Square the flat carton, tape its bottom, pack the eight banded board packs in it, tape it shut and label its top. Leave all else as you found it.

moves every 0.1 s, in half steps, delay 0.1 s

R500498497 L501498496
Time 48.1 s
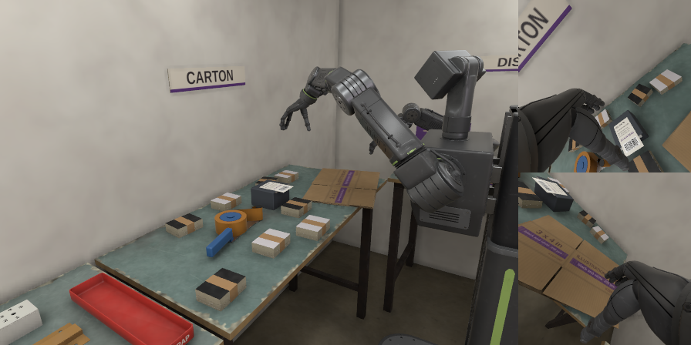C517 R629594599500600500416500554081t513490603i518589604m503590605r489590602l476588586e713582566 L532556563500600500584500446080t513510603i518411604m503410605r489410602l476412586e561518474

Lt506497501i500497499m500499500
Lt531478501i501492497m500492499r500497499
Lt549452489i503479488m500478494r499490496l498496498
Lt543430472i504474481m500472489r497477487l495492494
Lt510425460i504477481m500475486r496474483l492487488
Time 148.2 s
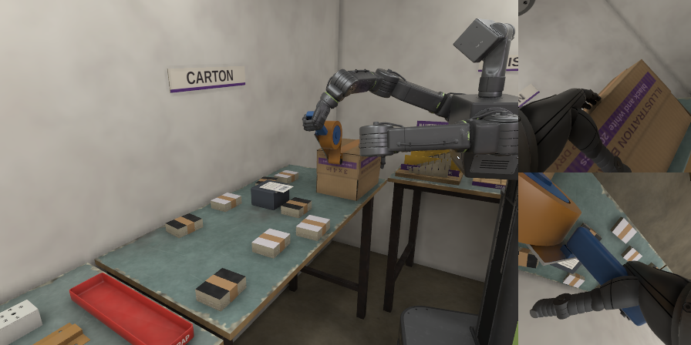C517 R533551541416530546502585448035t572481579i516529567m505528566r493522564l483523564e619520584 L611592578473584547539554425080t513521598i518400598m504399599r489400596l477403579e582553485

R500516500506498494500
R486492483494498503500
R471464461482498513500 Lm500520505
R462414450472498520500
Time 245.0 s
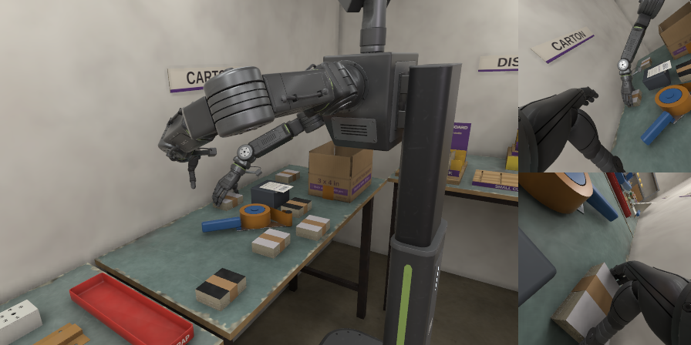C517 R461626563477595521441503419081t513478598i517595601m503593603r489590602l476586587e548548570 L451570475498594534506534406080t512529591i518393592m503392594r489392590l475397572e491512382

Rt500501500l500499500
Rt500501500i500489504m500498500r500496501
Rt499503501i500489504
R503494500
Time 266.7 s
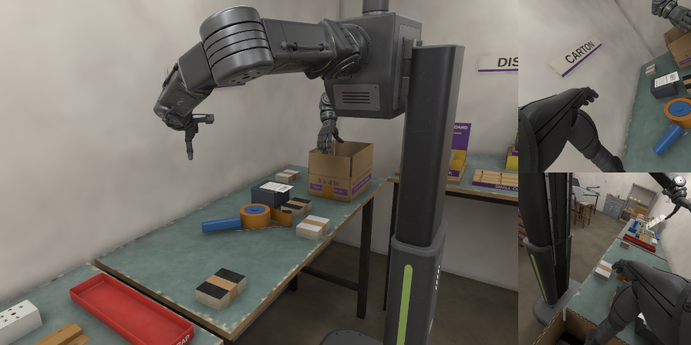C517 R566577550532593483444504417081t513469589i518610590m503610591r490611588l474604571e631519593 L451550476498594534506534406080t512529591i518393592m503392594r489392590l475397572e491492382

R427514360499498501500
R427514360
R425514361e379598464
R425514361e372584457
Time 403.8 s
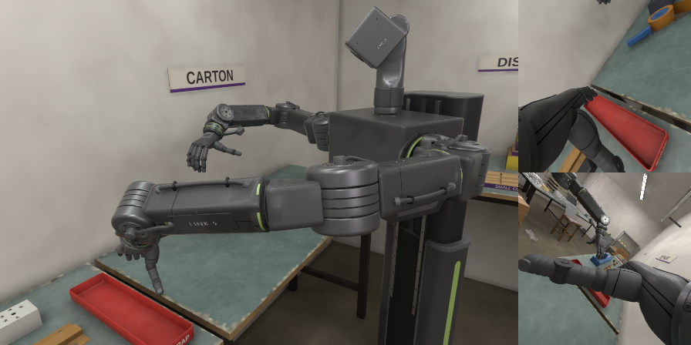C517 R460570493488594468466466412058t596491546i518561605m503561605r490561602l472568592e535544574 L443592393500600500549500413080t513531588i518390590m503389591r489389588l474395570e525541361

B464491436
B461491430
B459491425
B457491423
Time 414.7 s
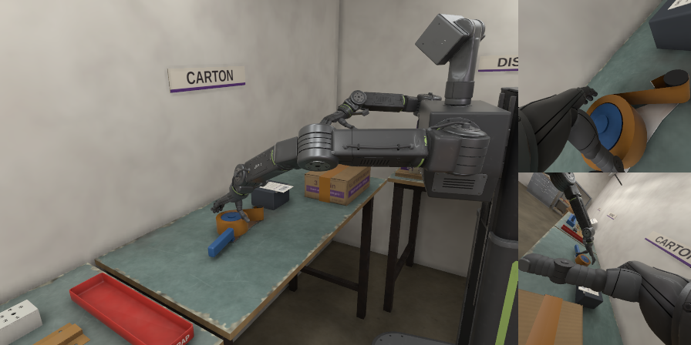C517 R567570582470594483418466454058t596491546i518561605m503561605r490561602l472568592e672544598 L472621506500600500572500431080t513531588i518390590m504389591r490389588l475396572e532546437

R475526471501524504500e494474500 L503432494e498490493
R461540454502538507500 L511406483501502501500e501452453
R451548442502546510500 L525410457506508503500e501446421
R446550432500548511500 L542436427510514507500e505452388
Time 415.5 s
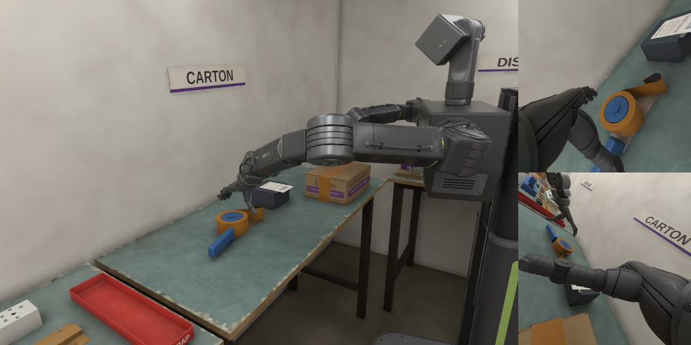C517 R553585567460592500409460492058t596491546i518561605m503561605r490561602l472568592e660553601 L483605487494599508563510423080t513531588i518390590m504389591r490389588l475396572e535536405

R441544440500552517500 L581506370517526508500
R444544440502552516500 L581506370517526508500e581546350
R444546440503552514500 L580506371514526508500
R446536435503542514500e384668413 L571506383513522507500
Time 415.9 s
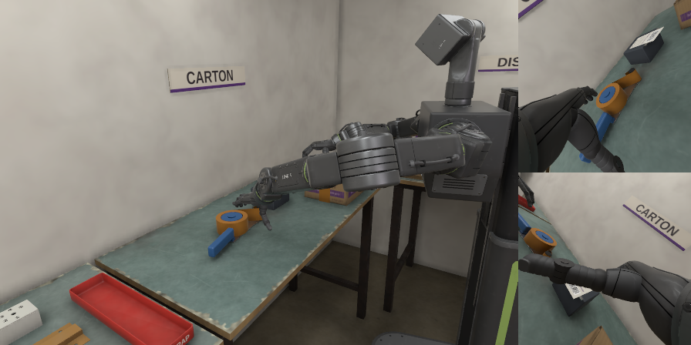C517 R543592558455588513414453518058t596491546i518561605m503561605r490561602l472568592e641575597 L495606466491598518550521416080t513531588i518390590m504389591r490389588l475396572e548542379

R457528444502534513500e421704360 L558504406511518505500
R464518454500526511500e455736282 L545504427510514504500
R480526481499528504500e484718229 L537502441507512504500
R487536493500530500500e493652257 L536502446506510503500
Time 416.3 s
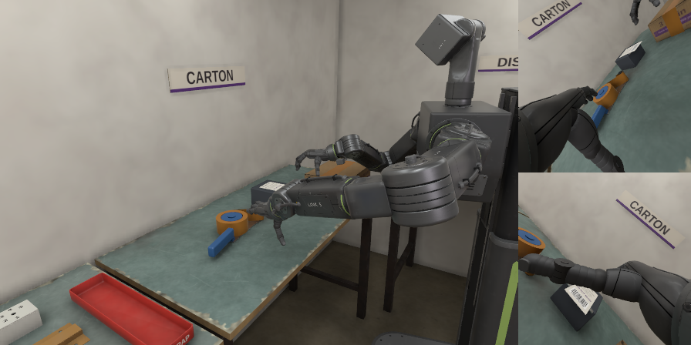C517 R535595549451585520421447530058t596491546i518561605m503561605r490561602l472568592e630610569 L503606453489596525542527413080t513531588i518390590m504389591r490389588l475396572e561547366

R484544488500534500500e488588299 L541502431507514504500
R468548469501540504500e472546342 L555504408509518505500
R467538462501534504500e470522385 L551504416510518507500
R477522469501522504500 L534500444
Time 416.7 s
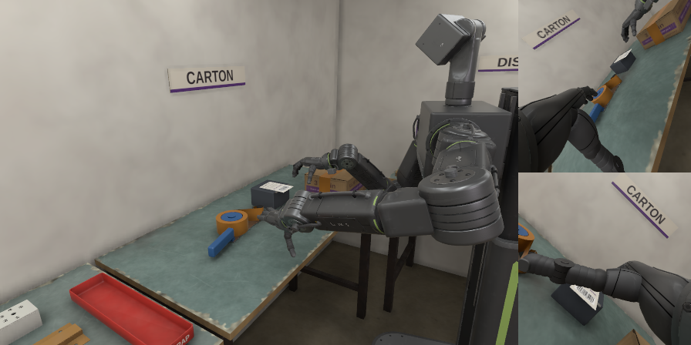C517 R532603547455584529429447546058t596491546i518561605m503561605r490561602l472568592e628622540 L511607440488595530533532411080t513531588i518390590m504389591r490389588l475396572e574550358

R490508485
R497504497501504501500 L507498496
hold
hold
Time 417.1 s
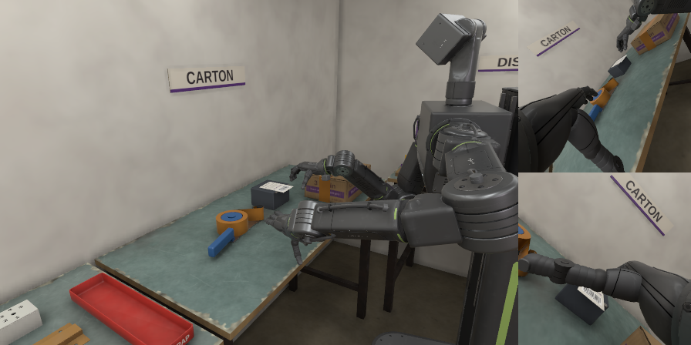C517 R530604545456584532432445549058t596491546i518561605m503561605r490561602l472568592e627622536 L513607437488594532531534411080t513531588i518390590m504389591r490389588l475396572e577550357

hold
hold
hold
R501498504 L501498504
R503498506 L503498506
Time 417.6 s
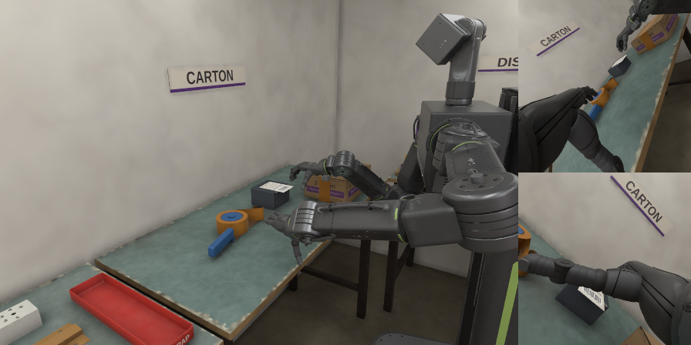C517 R530604545456584532432445549058t596491546i518561605m503561605r490561602l472568592e627622536 L513607437488594532531534411080t513531588i518390590m504389591r490389588l475396572e577550357

hold
hold
hold
Rl499500500
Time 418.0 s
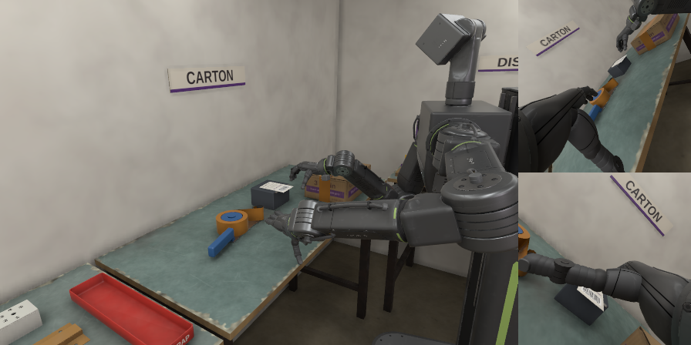C517 R530604545456584532432445549058t596491546i518561605m503561605r490561602l472568592e627622537 L513607437488594532531534411080t513531588i518390590m504389591r490389588l475396572e576550357

Rt495497510i500504501m500502500
Rt477493533i500513502m500509502r500505501l499502500
Rt453493547i500521501m500519502r500514502l500506499
Rt429500544i500520498m500523500r500520501l503513497
Rt438506526i500515497m500520498r500521499l503515495
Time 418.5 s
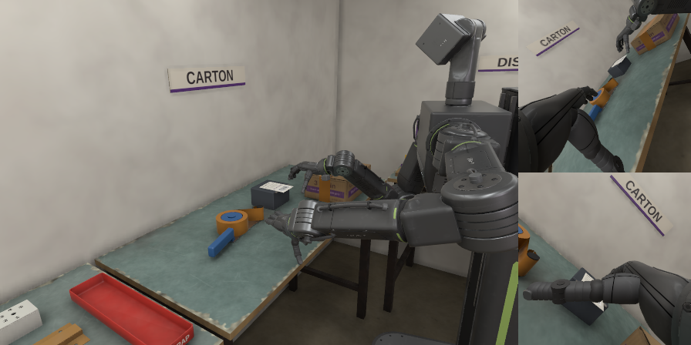C517 R530604545456584532432445549081t565482586i518578607m503574607r489570604l471572592e627622537 L513607437488594532531534411080t513531588i518390590m504389591r490389588l475396572e576550357

Rr500516498l504513495
Rl503507497
Rt495501500l502504498
Rt498500500
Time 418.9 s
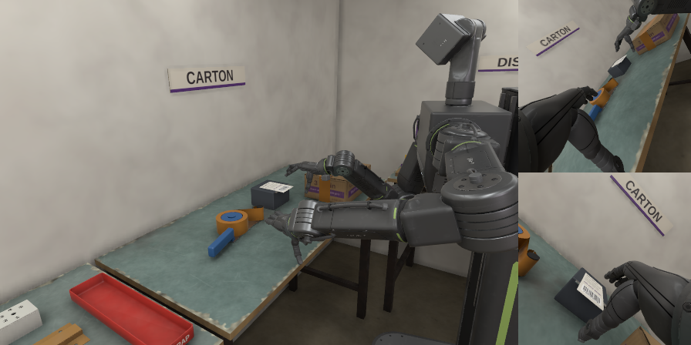C517 R530604545456584532432445549081t514489603i518588605m503590605r489589602l476587586e627622537 L513607437488594532531534411080t513531588i518390590m504389591r490389588l475396572e576550357

hold
R503496500
R503490500e497492500 L501490501e499492501
R501478501e499480501 L501478501e499480501
R501464501e499464501 L503464500e499464501
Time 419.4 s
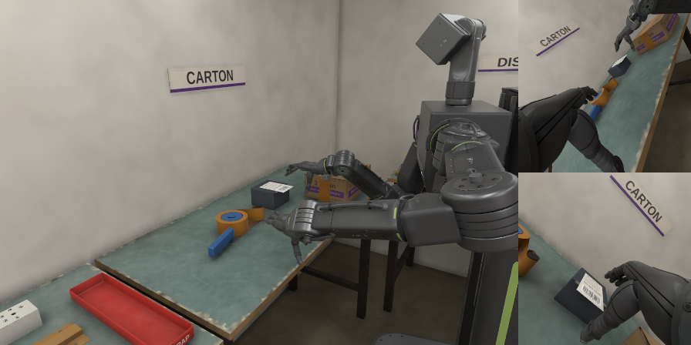C517 R530603545456584532432445549081t512489603i518589604m503590605r489590602l476588586e626621537 L513606437488594532531534411080t513531588i518390590m504389591r490389588l475396572e576549357

R503450503e497452500 L504448501e500454500
R504438501e494446500 L504436501e501448499
R503436500e493444499 L503434503e501446499
R503436500e493444499 L501436501e500446500
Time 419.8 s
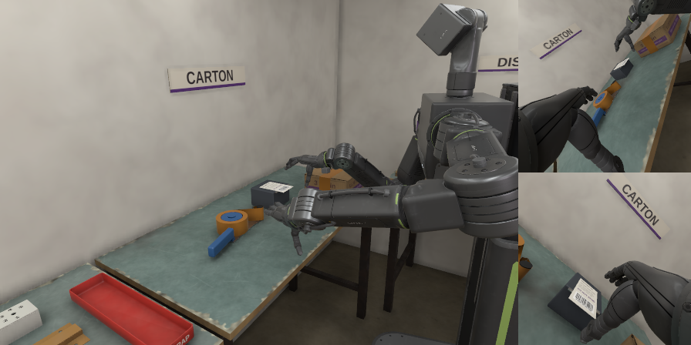C517 R530595545456584532432445549081t512489603i518589604m503590605r489590602l476588586e626613537 L513598437488594532531534411080t513531588i518390590m504389591r490389588l475396572e577541357

R501442501e497446500 L501442501e499446501
R501444501e499446499 L503444500e499446501
R501446501e500446500 L504444501e499446501
R503444503e499446499 L504444501e500444500
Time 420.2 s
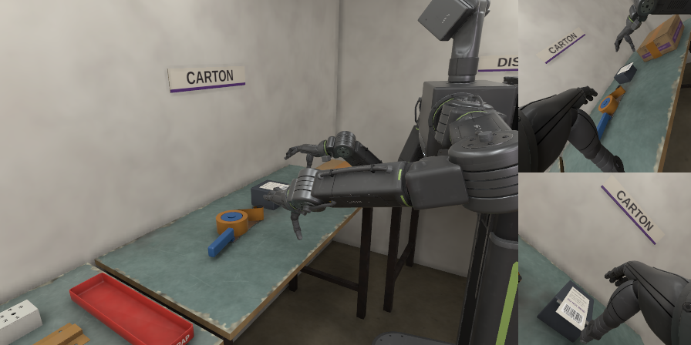C517 R530585545456584532432445549081t512489603i518589604m503590605r489590602l476588586e625604537 L513588437488594532531534411080t513531588i518390590m504389591r490389588l475396572e577532357

R504446501e500446500 L503446503e499446501
R504446501e500446500 L501446501e499446501
R503446500e500446500 L501444501e499446501
R501446501e500446500 L503446500e499446501
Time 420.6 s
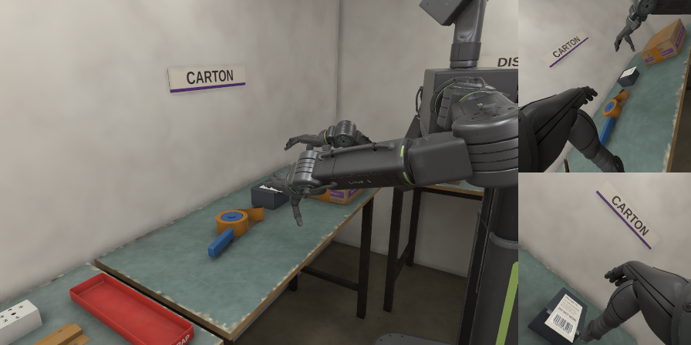C517 R530576545456584532432445549081t512489603i518589604m503590605r489590602l476588586e626595537 L513579437488594532531534411080t513531588i518390590m504389591r490389588l475396572e577523357

R501446501e500446500 L504444501e499446501
R501446501e500446500 L503444503e499446501
R504446501e500446500 L503444503e499446501
R504446501e500446500 L503444503e499446501
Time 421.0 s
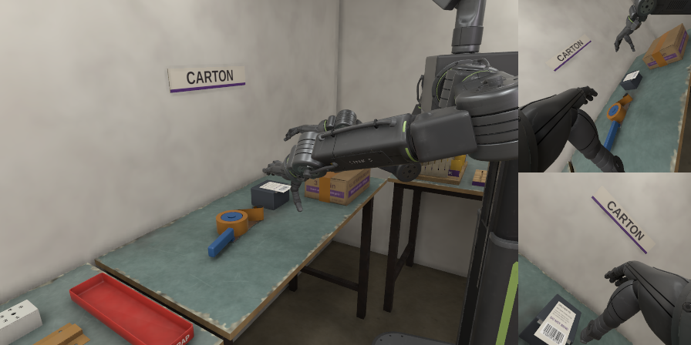C517 R530567545456584532432445549081t512489603i518589604m503590605r489590602l476588586e626586537 L513570437488594532531534411080t513531588i518390590m504389591r490389588l475396572e577515357

R504450501e503446500 L503450500e497446500
R501460501e506448500 L503458500e494448503
R501474501e506464500 L503472500e494462503
hold
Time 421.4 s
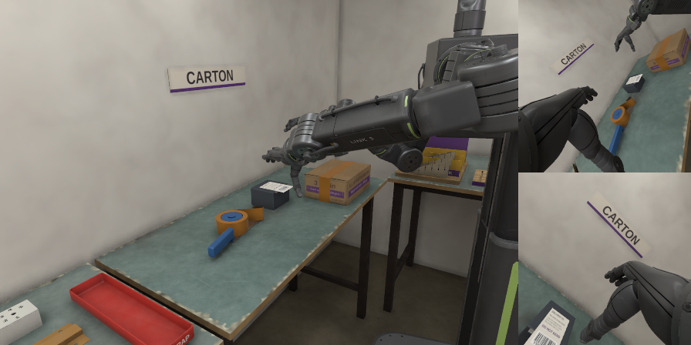C517 R530560545456584532432445549081t512489603i518589604m503590605r489590602l476588586e626578537 L513563437488594532531534411080t513531588i518390590m504389591r490389588l475396572e576506357

hold
L501496501
hold
hold
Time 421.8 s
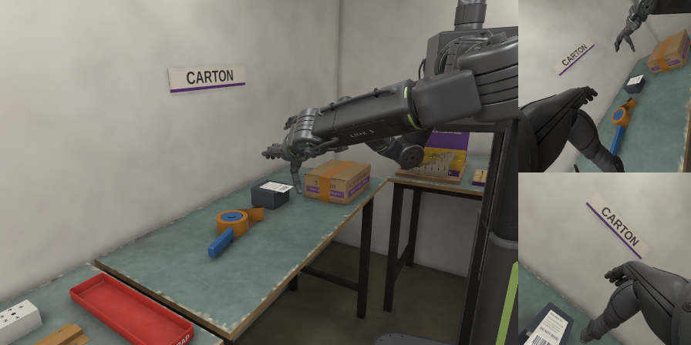C517 R530559545456584532432445549081t512489603i518589604m503590605r489590602l476588586e627577537 L513562437488594532531534411080t513531588i518390590m504389591r490389588l475396572e576505357

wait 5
R506536500
R506576500
R508606500
R510616498e554506516
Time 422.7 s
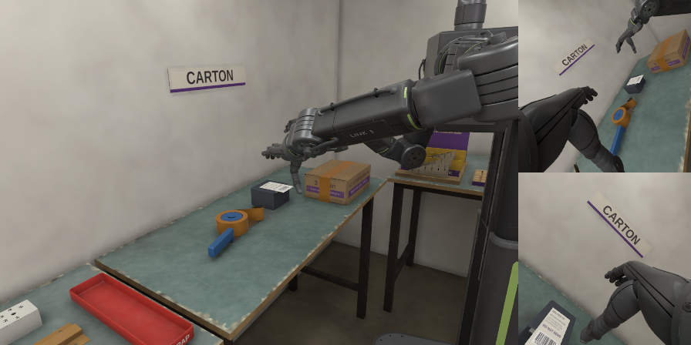C517 R530566545456584532432445549081t512489603i518589604m503590605r489590602l476588586e632578536 L513562437488594532531534411080t513531588i518390590m504389591r490389588l475396572e576505357

R510620498e543500533
R508614497e532496539
R506582500
R506544500
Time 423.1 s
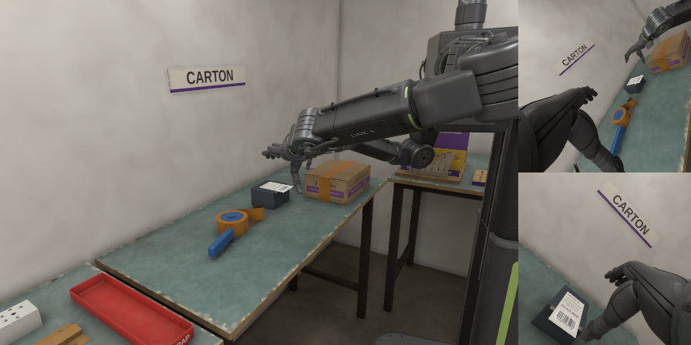C517 R531585545456584532432445549081t512489603i518589604m503590605r489590602l476588586e638578541 L513562437488594532531534411080t513531588i518390590m504389591r490389588l475396572e576505357

hold
hold
hold
hold
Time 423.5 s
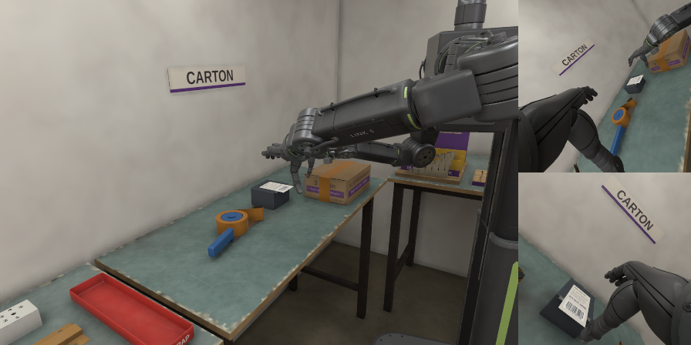C517 R531589545456584532432445549081t512489603i518589604m503590605r489590602l476588586e639578541 L513562437488594532531534411080t513531588i518390590m504389591r490389588l475396572e576505357

hold
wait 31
R497526506t500508501i500498500m500497500r500498500l500498501
R495554509t500513502i500492501m500492500r500492500l501494503
R490574510t500516501i500488501m500488500r500488500l501491504
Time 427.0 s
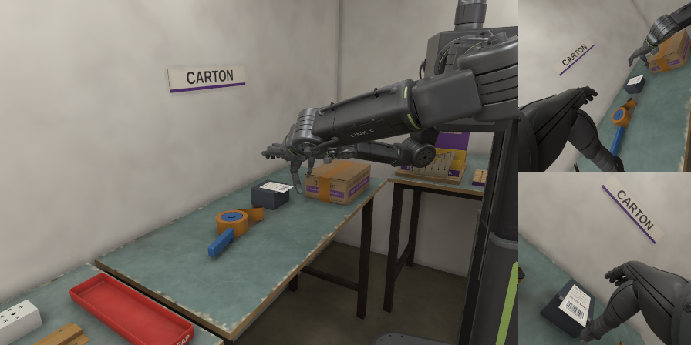C517 R531591545456584532432445549081t513493604i518586605m503588605r489589602l476587586e639578541 L513562437488594532531534411080t513531588i518390590m504389591r490389588l475396572e576505357

R490580510t500514500m500488500r500489500
R489578512t500511500m500488500r500489500l500495503
R488574513t500512500i500494499m500488500r500488500l500492502e480496512
R482564516t500507500i500491499m500488500r500488500l500487502e472492526
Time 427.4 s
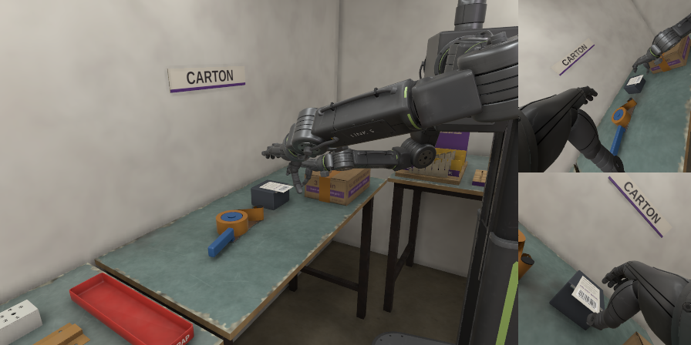C517 R529604546456584532432445549052t513510604i518575606m503573605r489574602l477578590e638578540 L513562437488594532531534411080t513531588i518390590m504389591r490389588l475396572e576505357

R478552520t500505500i500490500m500488500r500488500l500485501e467492526
R475532523t500503500i500489500m500495500r500495500l500494500
R474516525497500500500i500495500m500496500r500496500l500496500
R472506523t500503500i500495500r500498500l500498500
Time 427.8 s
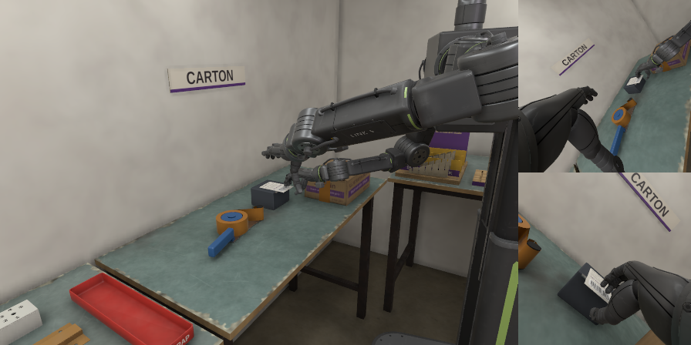C517 R525612549456584532432445549033t513516605i518563606m503561605r489562602l477564592e633577544 L512562437488594532531534411080t513531588i518390590m504389591r490389588l475396572e576506357

R472500523t500504499i500497499m500498499
R481498517t501516496i500491498m500495499
Rt500503500i500498500m500499500
Rt501510498i500494499m500497500
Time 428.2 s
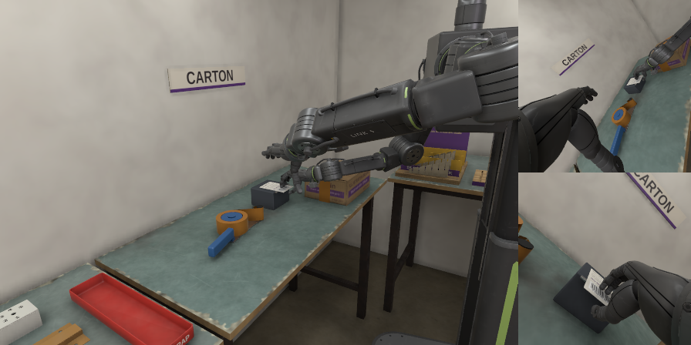C517 R520613553456584531432446549019t513526603i518556604m503558604r489560602l477562592e629576544 L513562437488594532531534411080t513531588i518390590m504389591r490389588l475396572e576506357

Rt500492502i500504501m500502501
Rt500493501
hold
Rt500503500i500496500m500495500r500494500l500495500
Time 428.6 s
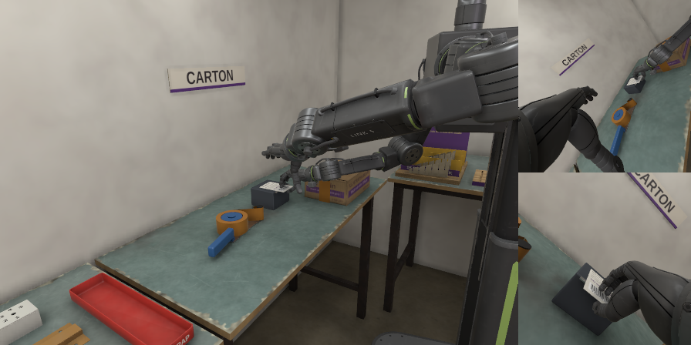C517 R520613553456584531432446549025t513521604i518559605m503559605r489560602l477562592e629576544 L513562437488594532531534411080t513531588i518390590m504389591r490389588l475396572e576506357

Rt500504500i500495500m500495500
R503496500m500495500r500494500l500495500
Rt500503500i500495500m500495500r500494500l500495500
R503496500m500495500r500494500l500495500
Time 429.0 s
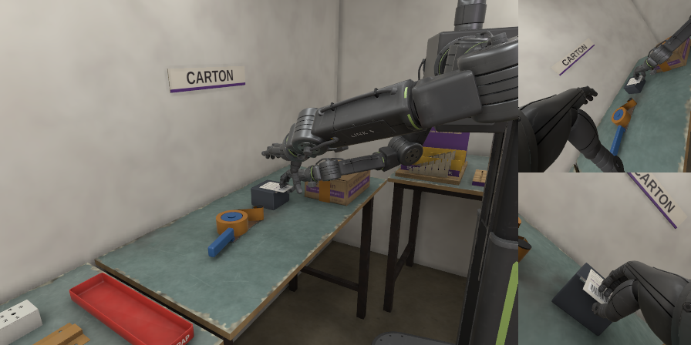C517 R520612553456584531432446549017t513524604i518554605m503554605r489554602l477557592e629576544 L513562437488594532531534411080t513531588i518390590m504389591r490389588l475396572e576506357

R503496500t500503500i500495500m500497500r500494500l500495500
R504496501t500504500i500495500m500500499r500494500l500495500
R503496503t500504500i500495500r500494500l500495500
R501496501t500505500r500495500l500494500
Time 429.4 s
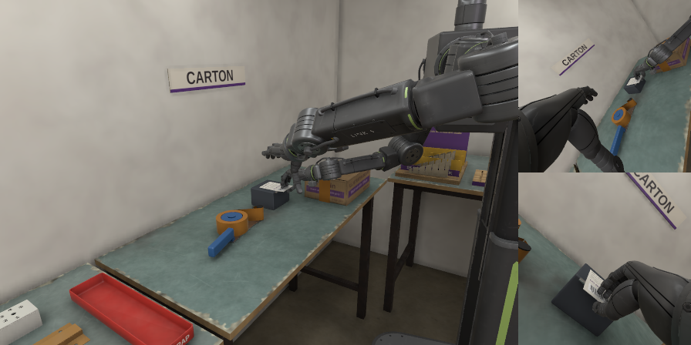C517 R520612553456584531432446549012t513526605i518549606m503552605r489547603l476551592e629576544 L513562437488594532531534411080t513531588i518390590m504389591r490389588l475396572e576506357

Rt500504499i500498499m500499500r500498499
Rt500509497i500497498m500497499
hold
R501498501i500496499m500497500r501497499
